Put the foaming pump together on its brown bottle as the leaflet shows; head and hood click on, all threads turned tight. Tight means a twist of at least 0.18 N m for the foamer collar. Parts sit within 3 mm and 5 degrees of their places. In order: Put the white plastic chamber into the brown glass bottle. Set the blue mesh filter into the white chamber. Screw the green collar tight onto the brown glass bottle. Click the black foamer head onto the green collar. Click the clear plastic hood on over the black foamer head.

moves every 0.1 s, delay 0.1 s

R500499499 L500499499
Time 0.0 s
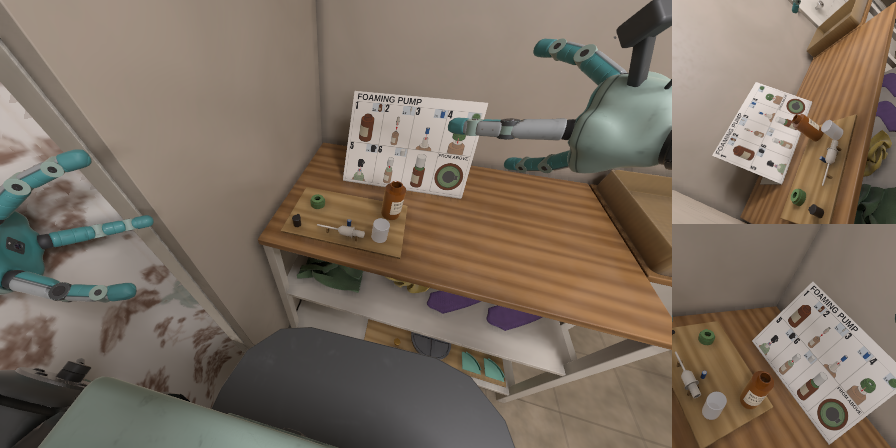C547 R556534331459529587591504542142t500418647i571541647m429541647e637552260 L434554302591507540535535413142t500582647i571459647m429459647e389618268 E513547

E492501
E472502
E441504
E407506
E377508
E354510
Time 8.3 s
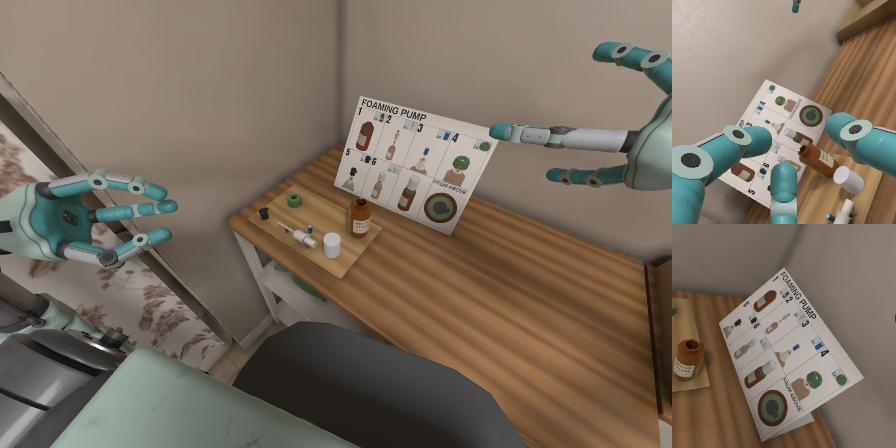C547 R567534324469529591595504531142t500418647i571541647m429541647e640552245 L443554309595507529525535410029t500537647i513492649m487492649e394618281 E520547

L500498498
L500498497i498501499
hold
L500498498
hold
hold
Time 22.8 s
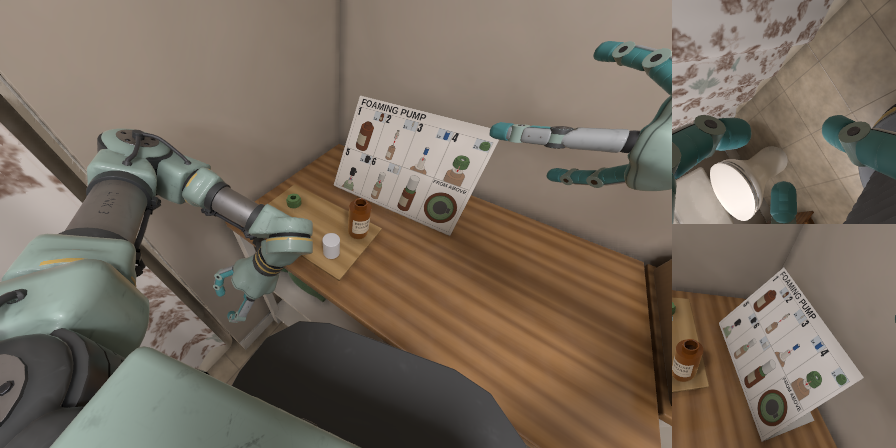C547 R567534324469529591595504531142t500418647i571541647m429541647e639552244 L442632312437577486558558557049t500536646i527484646m474485646e418559338 E520547

L479558477481516503500t500497501i502499501
L479559479482516502500t500497499i495503499m505503499
L480560482483516500500t500491497i487507495m513507495
L480560484485516498500t500499500i501500500m499499500
L480561487487516496500
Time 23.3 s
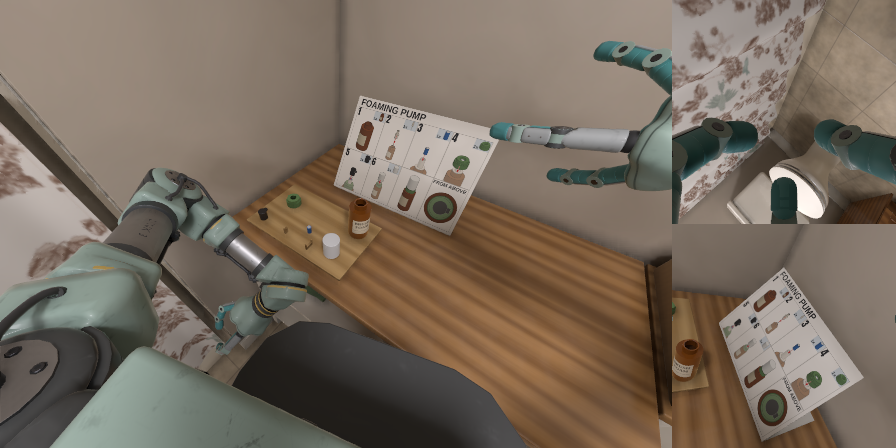C547 R567534324469529591595504531142t500418647i571541647m429541647e639552244 L433658303429568481564573522036t500529645i521488645m479488645e422577336 E520547

L480561489489515494500m492495503
L481562492491514491500
L481562496493513489500
L482562500496513486500
L482562503498512484500
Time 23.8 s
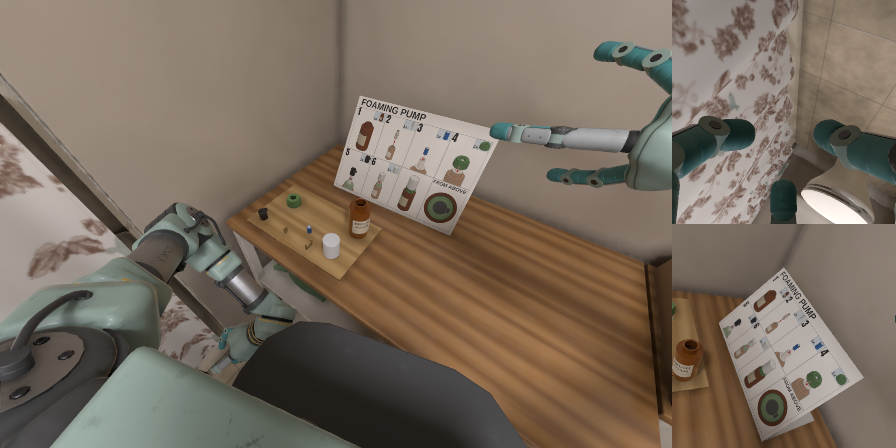C547 R567534324469529591595504531142t500418647i571541647m429541647e639552244 L424686298431571485572569494043t500530646i526486646m475485646e423593330 E520547

L483562505499511482500
L483563506499511482500
L483563506499511482500
L483562506499511481500
L484559506500510482500
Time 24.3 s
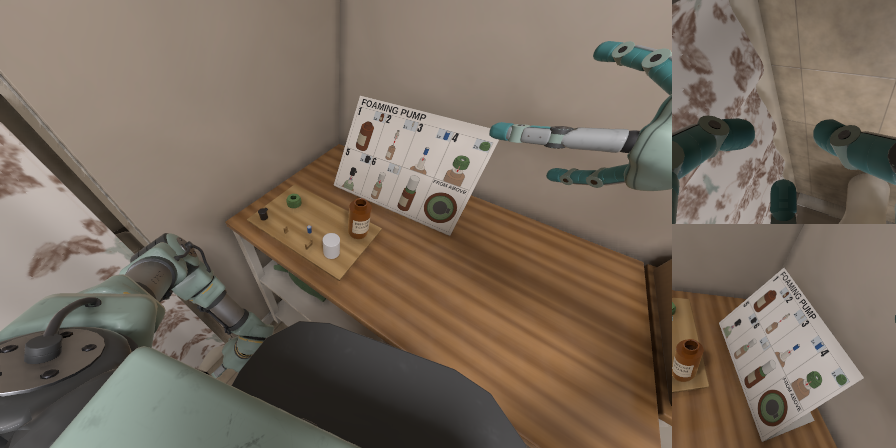C547 R567534324469529591595504531142t500418647i571541647m429541647e640552244 L417715301448585493584549478043t500530646i526486646m474485646e415604319 E520547

L485555506500510483500
L488543504500508487500
L492529503500505490500
L497515502500503494500
hold
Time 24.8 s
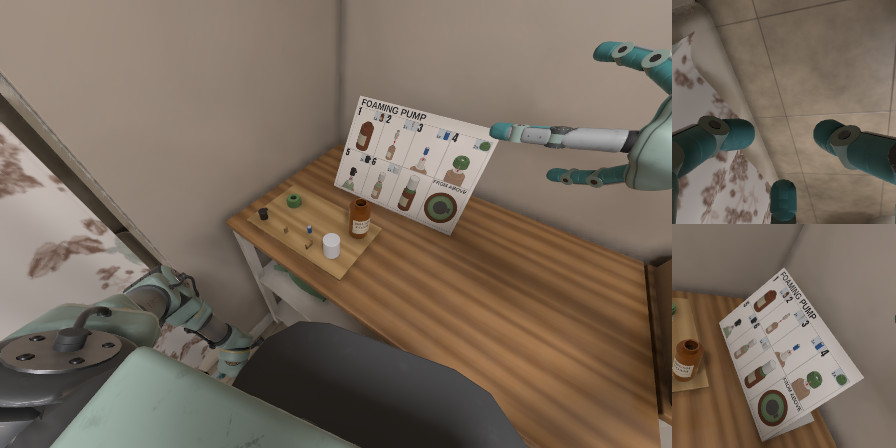C547 R567534324469529591595504531142t500418647i571541647m429541647e640552244 L411738303468595497589530466043t500530646i526486646m474485646e412614308 E520547

hold
hold
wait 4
L499499500
hold
hold
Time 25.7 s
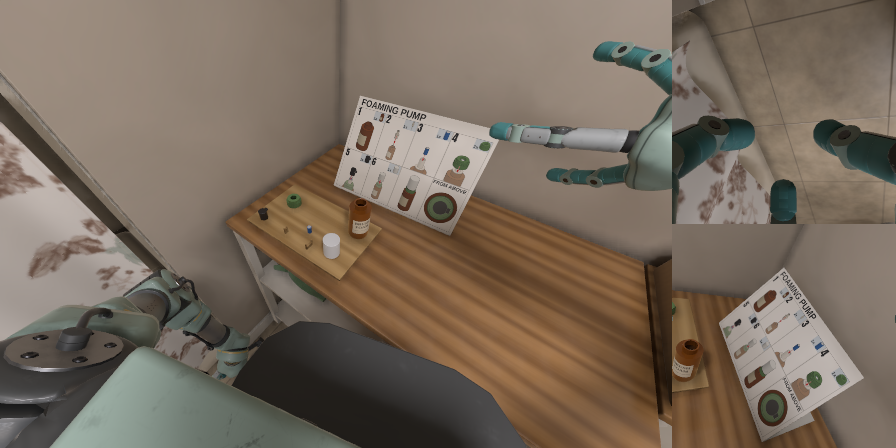C547 R567534324469529591595504531142t500418647i571541647m429541647e640552244 L411739304470595498589527465043t500530646i526486646m474485646e412615307 E520547

hold
B500501499
B498505492
B495514479
B491524464
B487534450
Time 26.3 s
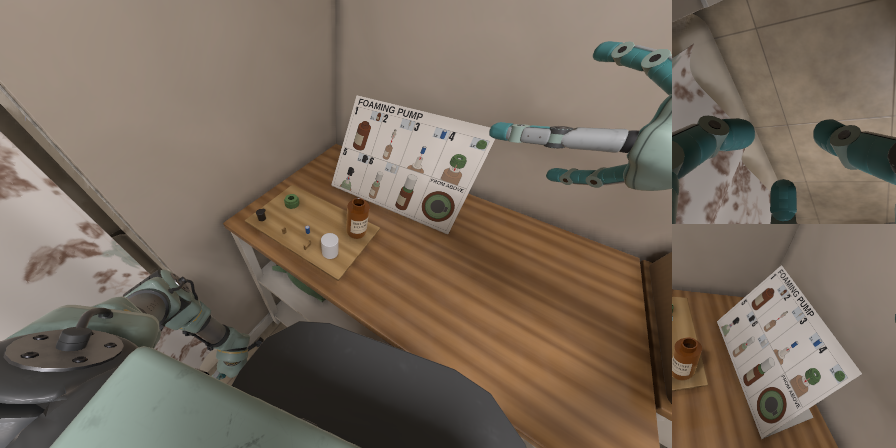C547 R567534324469529591595505531142t500418647i571541647m429541647e638552244 L410739304470595498589528465043t500530646i526486646m474485646e411615307 E520547

B485542438
B484548430
B483551425
B483552423
B483550425
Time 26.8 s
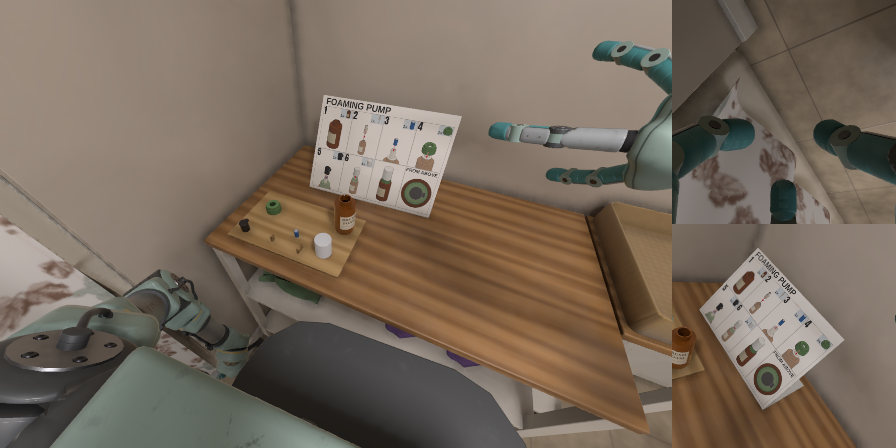C547 R567534324469529591595504531142t500418647i571541647m429541647e640552245 L411739304470595498589527465043t500530646i526486646m474485646e412615307 E520547

B484546431
B486540441
B489533452
B492523466
B495512482
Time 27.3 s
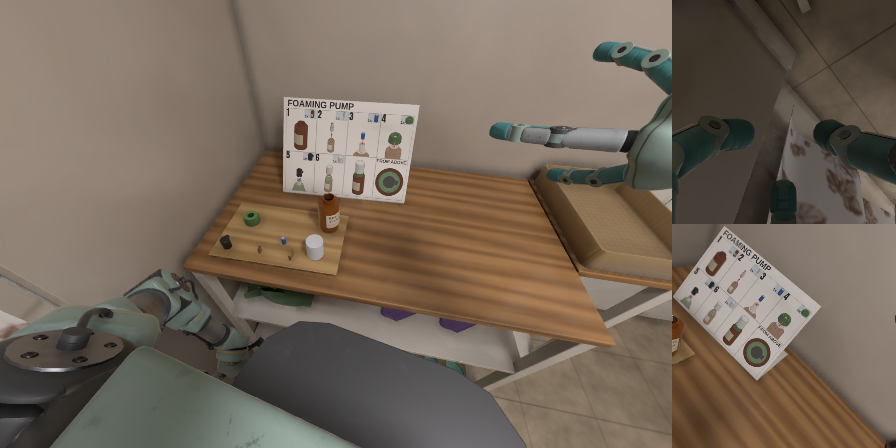C547 R568534324470529591595504531142t500418647i571541647m429541647e641552245 L412740304470595498590527465043t500530646i526486646m474485646e413615308 E520547

hold
hold
hold
hold
hold
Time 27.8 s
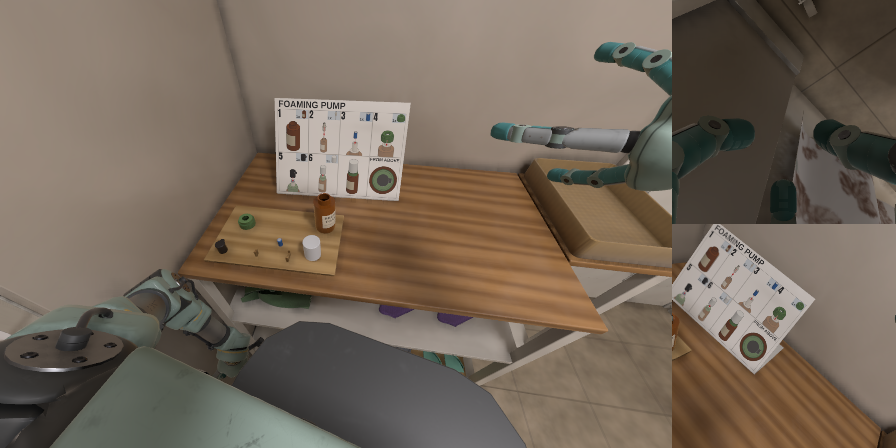C547 R567534324469529591595504531142t500418647i571541647m429541647e639552244 L411739304470595498589527465043t500530646i526486646m474485646e411615307 E520547

hold
hold
hold
hold
R500500499 L500500499
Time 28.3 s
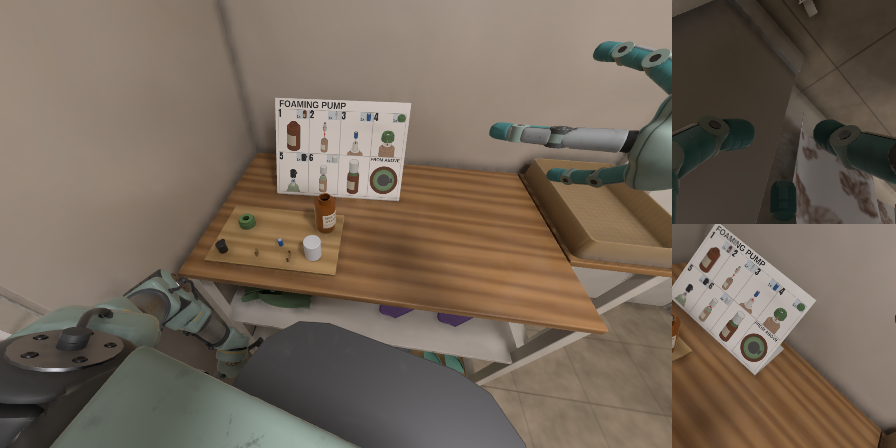C547 R567534324469529591595504531142t500418647i571541647m429541647e640552244 L411739304470595498589527465043t500530646i526486646m474485646e412615307 E520547

R499503499e500505501 L500503499e501504500
R499507499e500509501 L500507499e501509500
R500512498e500514501 L500512500e500514501
R500516498e500519501 L500516500e500518501
R500520499e500523501 L500521500e501522501
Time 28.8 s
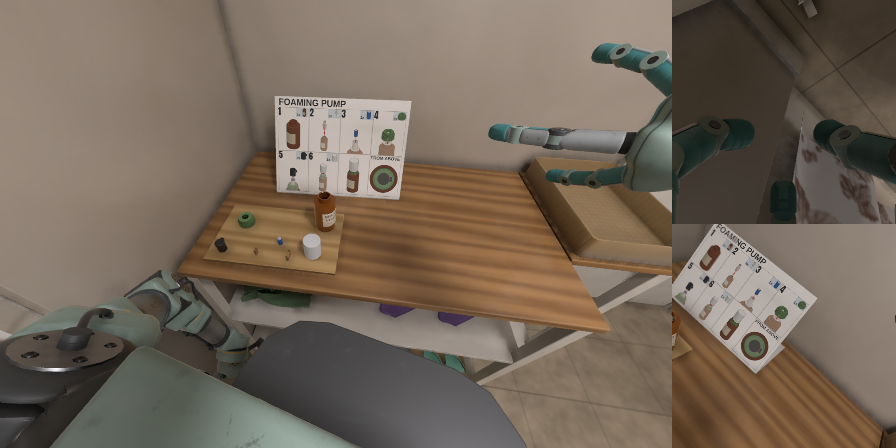C547 R567534324469529591595504531142t500418647i571541647m429541647e640552244 L411740304470595498589527465043t500530646i526486646m474485646e412615307 E520547

R499525499e500526500 L500525500e502526500
R499529499e500529499 L500529499e504530498
R500528498e500529499 L500528499e503529498
R500527499e500528500 L500527499e503528499
R500524499e500527501 L500524500e501526500
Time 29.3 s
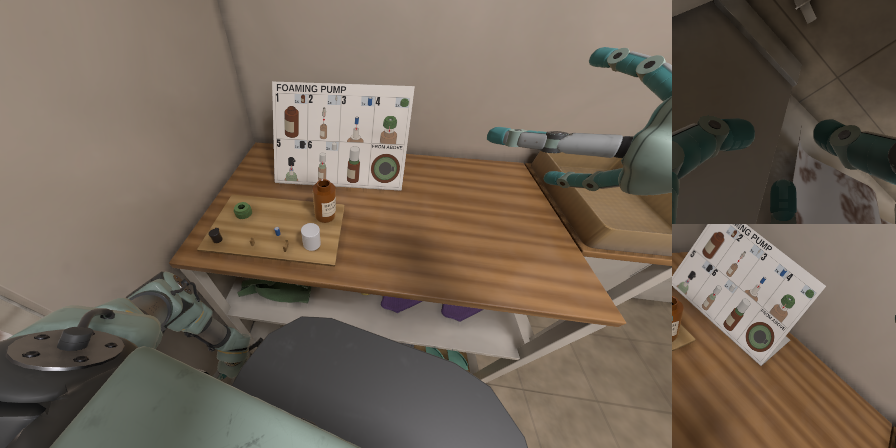C547 R567536324469529591595504531142t500418647i571541647m429541647e640553244 L411741304470595498589527465043t500530646i526486646m474485646e413616306 E520547

R499524499e500526501 L500524499e501525500
R499522499e500525501 L500522500e500524501
R500523499e500525501 L500523499e501525500
R500522499e500525501 L500523500e501524501
R500522499e500525501 L500523499e500524501
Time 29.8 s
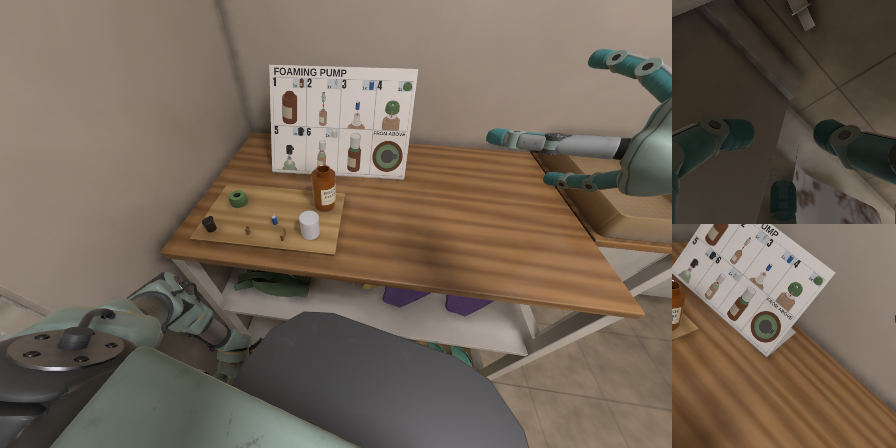C547 R567536324469529591595504531142t500418647i571541647m429541647e640553244 L411741304470595498589527465043t500530646i526486646m474485646e413616306 E520547

R500524498e500526501 L500524500e500525501
R499526499e500527500 L500525499e500527500
R499525499e500527500 L500525500e500526500
R500525499e500527500 L500526499e501527500
R500524499e500527501 L500525500e500526501
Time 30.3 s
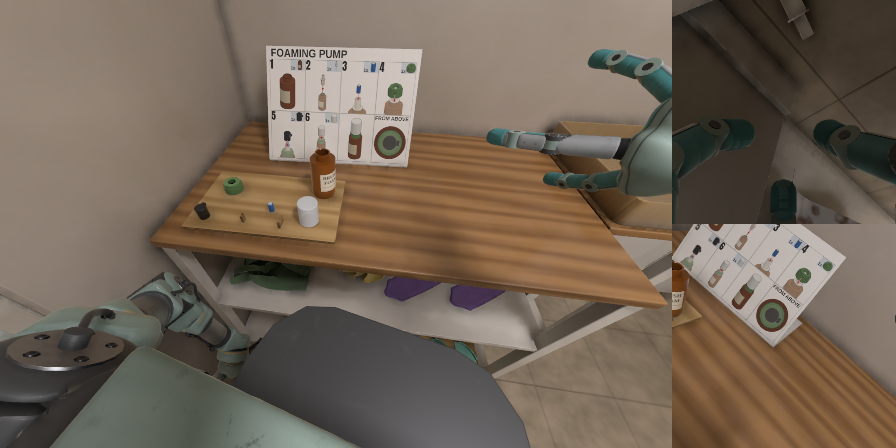C547 R567536324469529591595504531142t500418647i571541647m429541647e640554244 L411741304470595498589527465043t500530646i526486646m474485646e413618306 E520547

R500526499e500529501 L500526500e501527500
R500525499e500527501 L500524500e500526500
R500525499e500527500 L500525499e501526499
R499524498e500526500 L500524499e501525500
R499523498e500526501 L500523499e501525501
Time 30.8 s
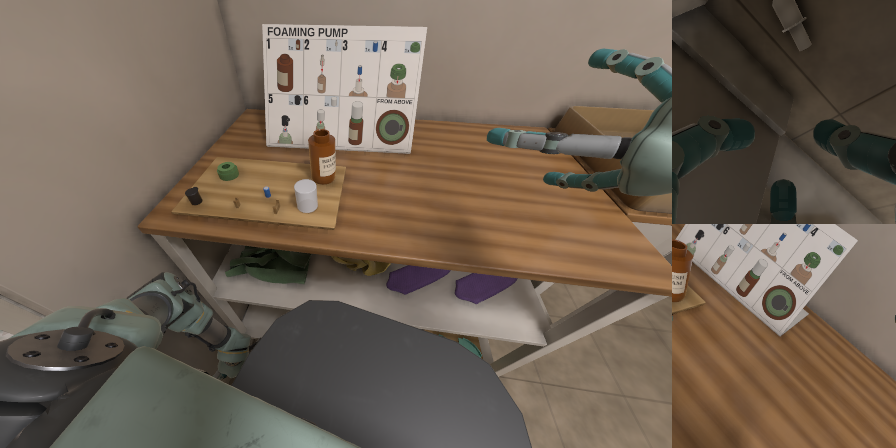C547 R567536324469529591595504531142t500418647i571541647m429541647e640553244 L411741304470595498589527465043t500530646i526486646m474485646e413616306 E520547

R499524499e500526501 L500523500e501525501
R500522499e500525501 L500523500e500524501
R500524499e500526500 L500525500e501526500
R500524499e500526500 L500524500e500526500
R500525499e500527500 L500525500e500526500
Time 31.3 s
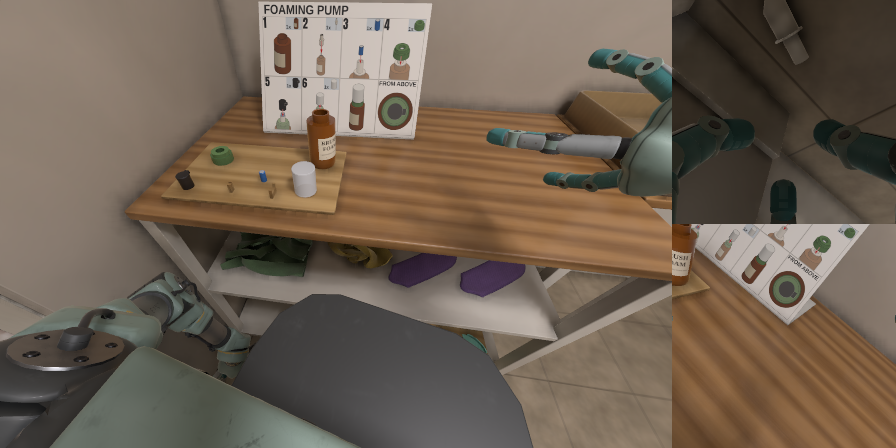C547 R567536324469529591595504531142t500418647i571541647m429541647e640553244 L411741304470595498589527465043t500530646i526486646m474485646e413616306 E520547

R500524499e500527501 L500524499e499526500
R500524499e500527501 L500524499e500526501
R500524499e500526501 L500524500e500525501
R499524499e500526501 L500524500e500525501
R499522499e500525501 L500522500e499524501
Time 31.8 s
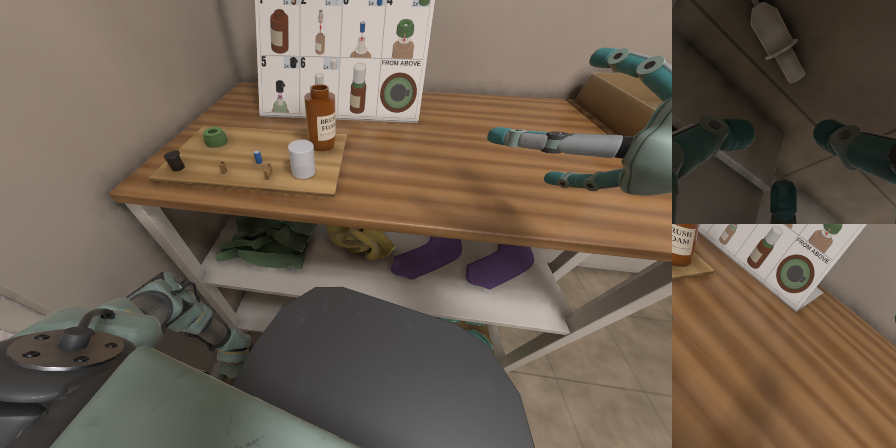C547 R567535324469529591595504531142t500418647i571541647m429541647e640554244 L411741304470595498589527465043t500530646i526486646m474485646e413617307 E520547

R499518499e499522502 L500519500e497521502
R500514499e499518502 L500514500e497516503
R500509499 L500509500e498511502
L500504500
R500501499
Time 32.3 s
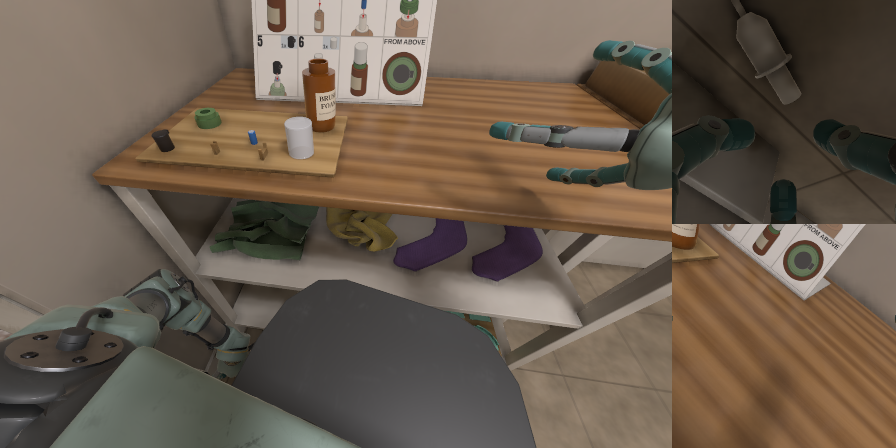C547 R567534324469529591595504531142t500418647i571541647m429541647e640552245 L411739304470595498589527465043t500530646i526486646m474485646e412615307 E520547

hold
hold
hold
hold
Lt500506500i495502501m504503501
hold
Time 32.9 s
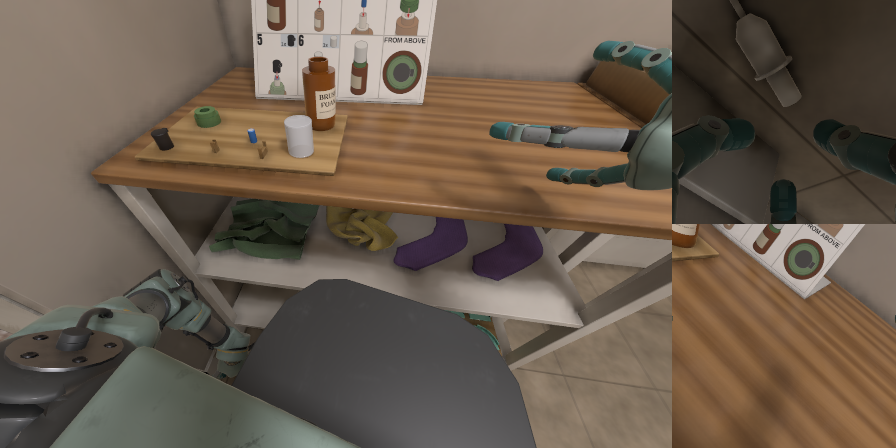C547 R567534324469529591595504531142t500418647i571541647m429541647e640552245 L411739304470595498589527465043t500530646i526486646m474485646e412615307 E520547

Lm504503501
Li496502501m504503501
Li496503501m504502501
Li496503501m504502501
Li496503501m505502501
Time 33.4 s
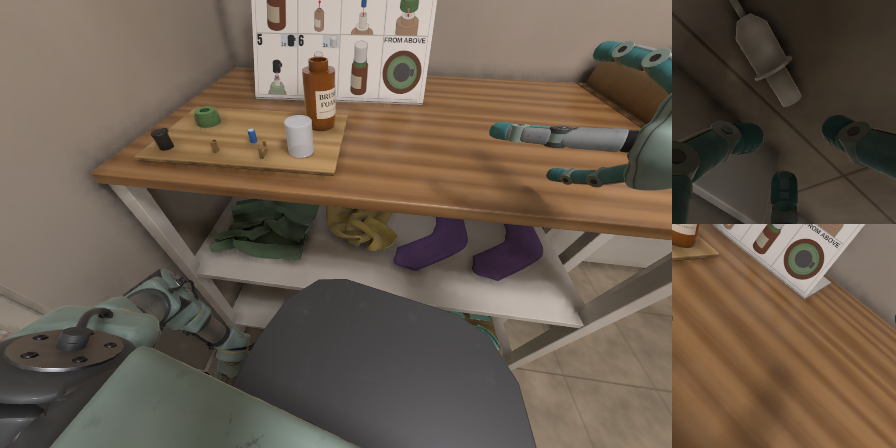C547 R567534324469529591595504531142t500418647i571541647m429541647e640552245 L411739304470595498589527465038t500536646i520489648m480489648e412615307 E520547

Li496502500m504502500
Li495503500m505503500
Li494503499m506504499
Li494503499m506504499
Li493504498m507504498
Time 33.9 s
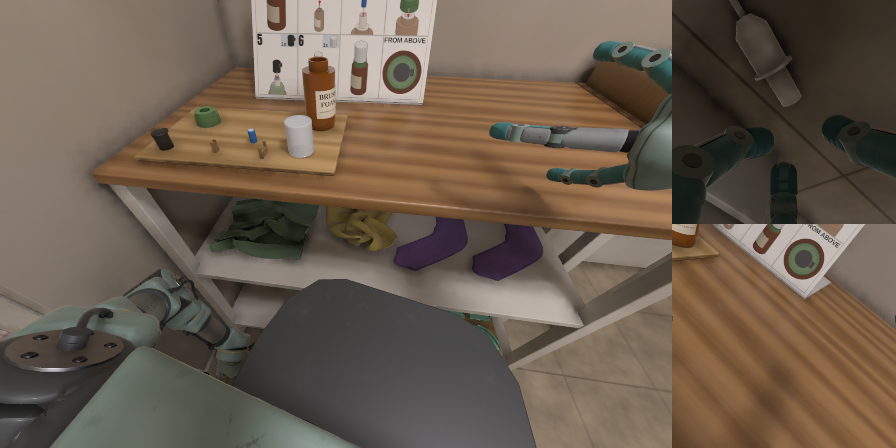C547 R567534324469529591595504531142t500418647i571541647m429541647e640552245 L411739304470595498589527465027t500535646i513493648m487492649e412615307 E520547

hold
L499500500
L499504503
L498510506
L498518509500501500500
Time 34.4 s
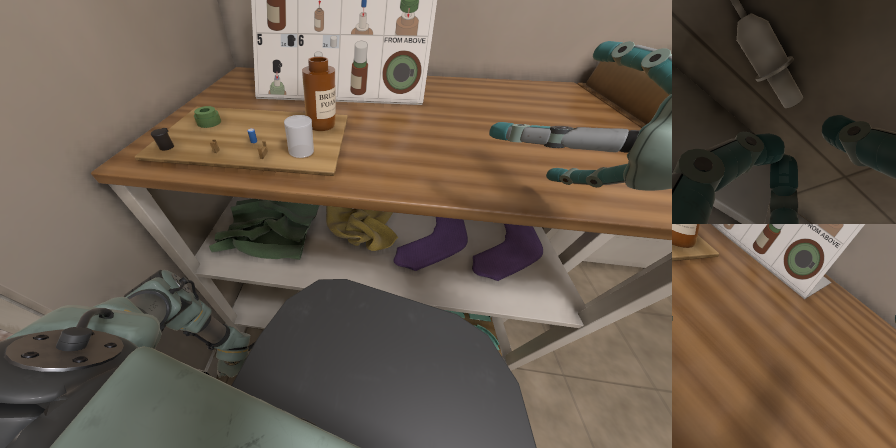C547 R567534324469529591595504531142t500418647i571541647m429541647e640552245 L411740305470595498589527465019t500535646i507496647m492496647e412615307 E520547

L497523510501501500500
L496523508
L496518505
L497510501
hold
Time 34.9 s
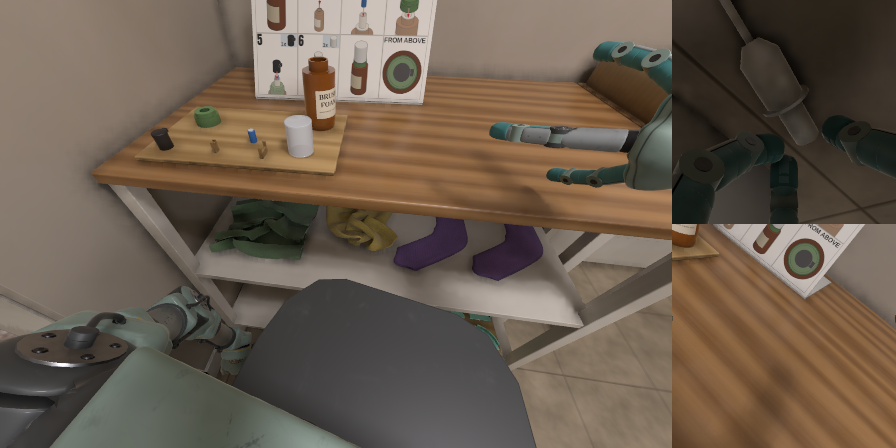C547 R567534324469529591595504531142t500418647i571541647m429541647e640552245 L409749308470595498589528464019t500535646i507496647m492496647e420623302 E520547

hold
hold
L498505500500501500500
L497510499
L498513499
L499511498
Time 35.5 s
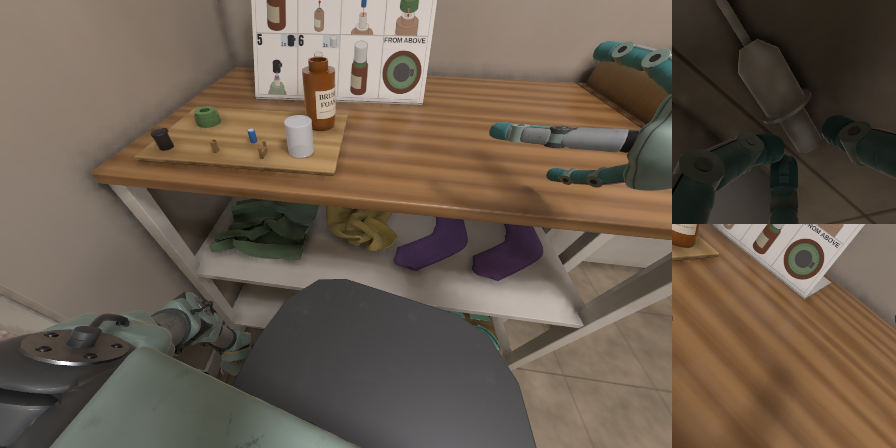C547 R567534324469529591595504531142t500418647i571541647m429541647e640552245 L408752308470595499589527463019t500535646i507496647m492496647e423626299 E520547

hold
L500502499
hold
hold
hold
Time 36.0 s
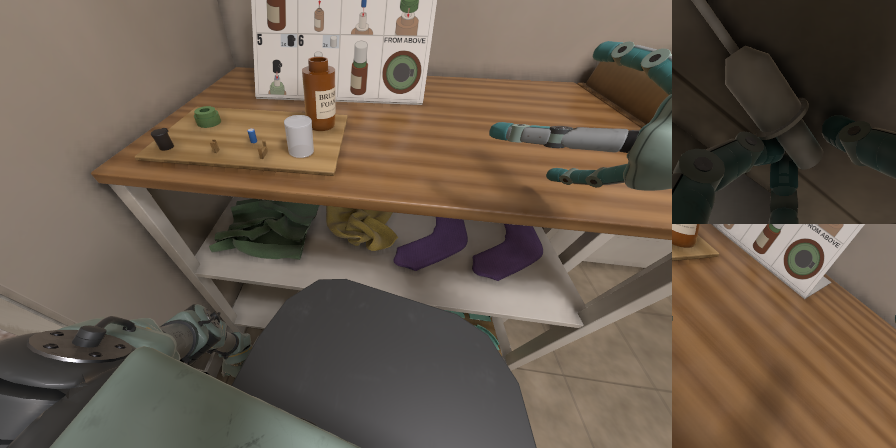C547 R567534324469529591595504531142t500418647i571541647m429541647e640552245 L408755308470595499589527463019t500535646i507496647m492496647e427630295 E520547

Lt500495503
hold
Lt500494502
Lt500490499
Lt500489498
Lt500489498
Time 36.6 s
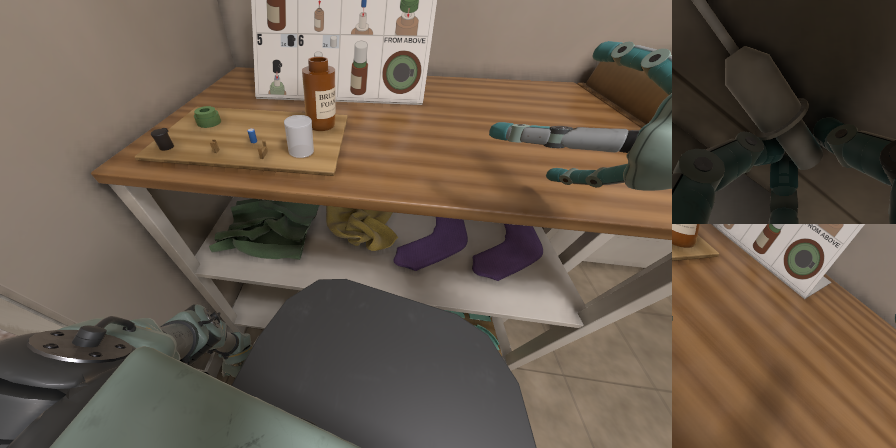C547 R567534324469529591595504531142t500418647i571541647m429541647e640552245 L408755308470595499589527463015t500529649i507496647m492496647e427630295 E520547

Lt500488498i499501500m501501499
Lt500488497i498503499m502504498
Lt500486496i497506499m502506498
Lt500484494i497509497m503509497
Lt500483492i496511496m503511496
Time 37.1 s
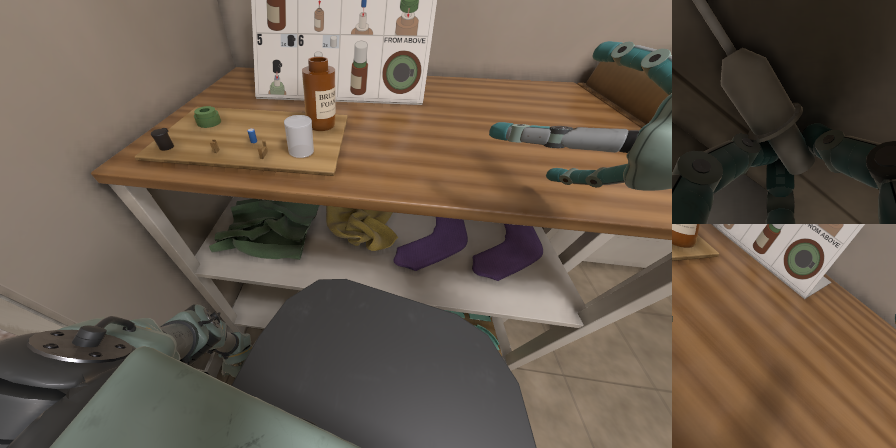C547 R567534324469529591595504531142t500418647i571541647m429541647e640552245 L408755308470595499589527463012t500522649i508493648m493493647e427630295 E520547

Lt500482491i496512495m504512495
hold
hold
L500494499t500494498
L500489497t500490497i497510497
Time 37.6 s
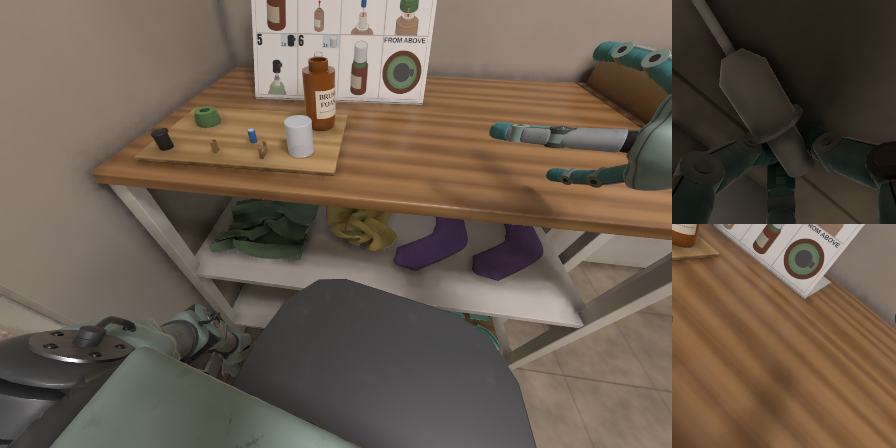C547 R567534324469529591595504531142t500418647i571541647m429541647e640552245 L408755308470595499589528463009t500520648i507494647m493494647e427630295 E520547

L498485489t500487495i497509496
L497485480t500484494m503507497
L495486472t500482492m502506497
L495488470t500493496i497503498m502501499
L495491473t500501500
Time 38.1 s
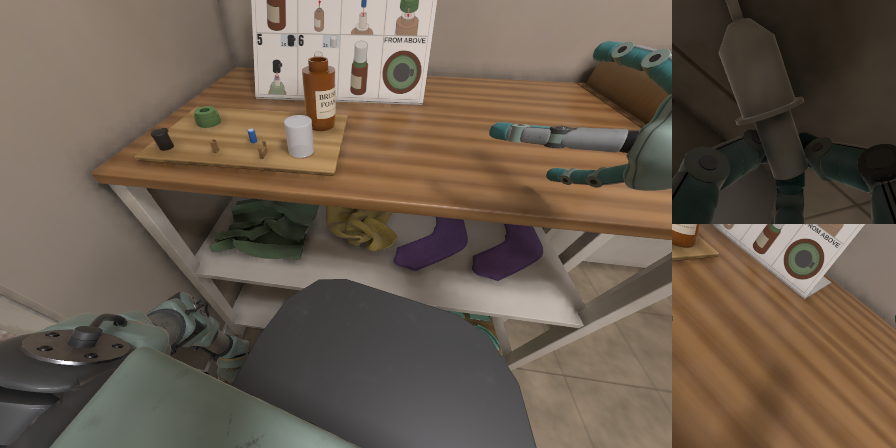C547 R567534324469529591595504531142t500418647i571541647m429541647e640552245 L407750302470595499589528463001t500512645i507501645m493501645e418624300 E520547

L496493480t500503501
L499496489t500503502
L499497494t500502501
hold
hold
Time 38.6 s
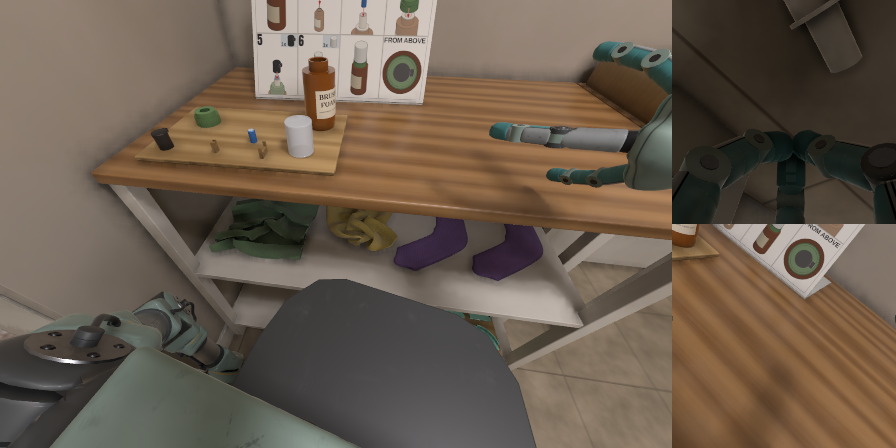C547 R567534324469529591595504531142t500418647i571541647m429541647e640552245 L406748294470595499589528463003t500515647i507502645m493502645e413622299 E520547

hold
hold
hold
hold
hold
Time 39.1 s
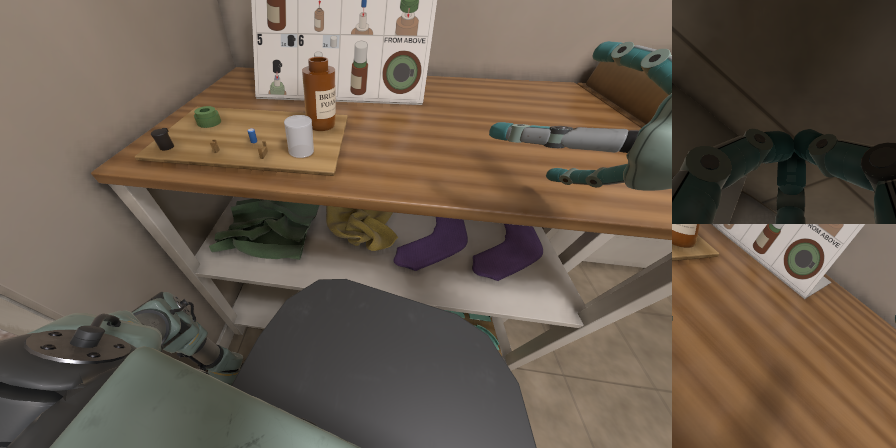C547 R567534324469529591595504531142t500418647i571541647m429541647e640552245 L406747294470595499589528463004t500516647i507502645m493502645e413622298 E520547

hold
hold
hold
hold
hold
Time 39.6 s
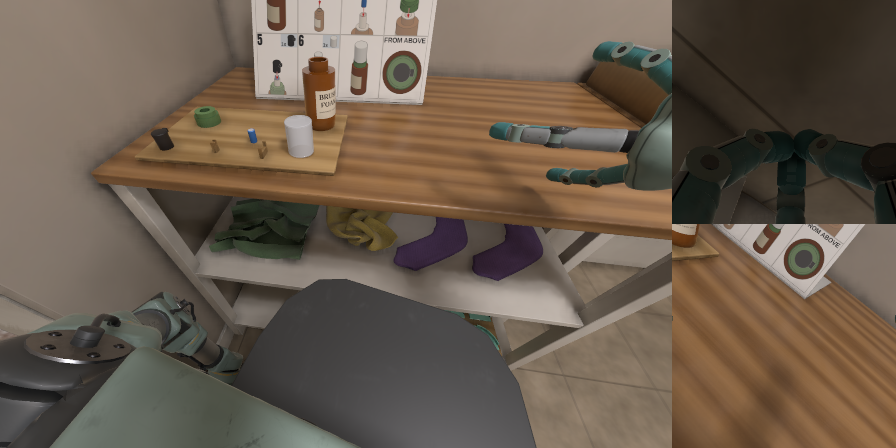C547 R567534324469529591595504531142t500418647i571541647m429541647e640552245 L406747294470595499589528463004t500516647i507502645m493502645e413622298 E520547

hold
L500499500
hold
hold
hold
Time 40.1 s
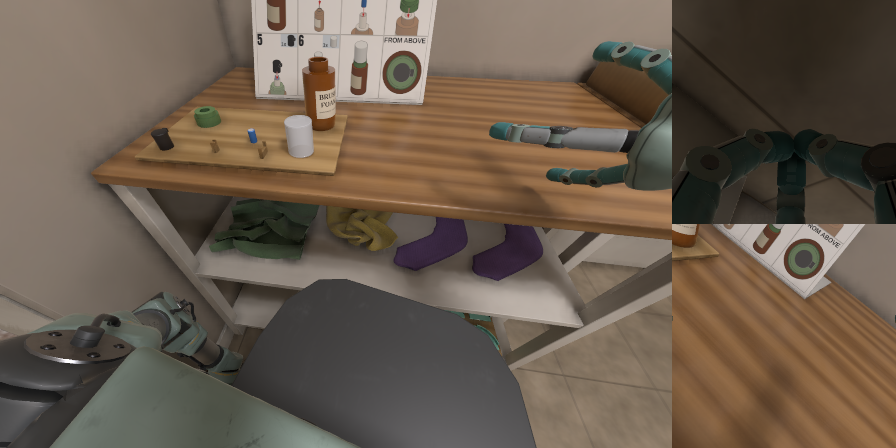C547 R567534324469529591595504531142t500418647i571541647m429541647e640552245 L406747294470595499589528463004t500516647i507502645m493502645e413622298 E520547

hold
hold
L505495501t500502500i510491502m491491502
L511491503500499499500t500504500i512490502m489490502
L523486506500496499500t500504500i510489501m490489502
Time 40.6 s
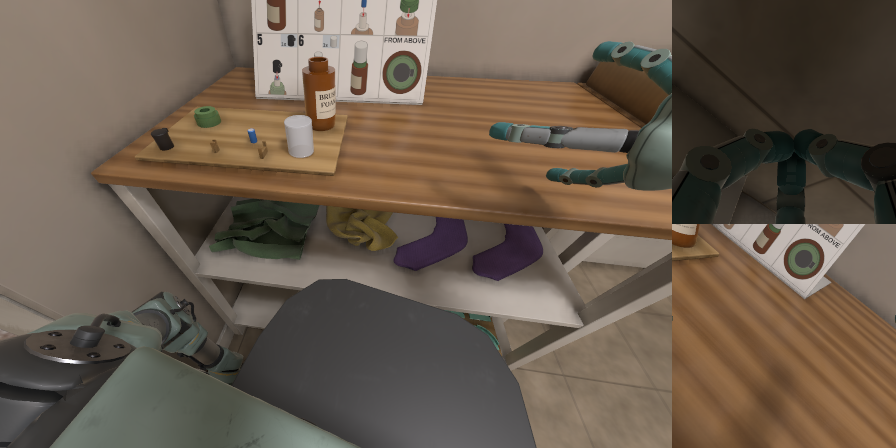C547 R567534324469529591595504531142t500418647i571541647m429541647e640552245 L406747294470595499589528463004t500516647i508501645m492501645e413622299 E520547

L532485507500492498500
L542489507500485496500
L545496505500479495500
L547501503499475494500
L547503503499474494500
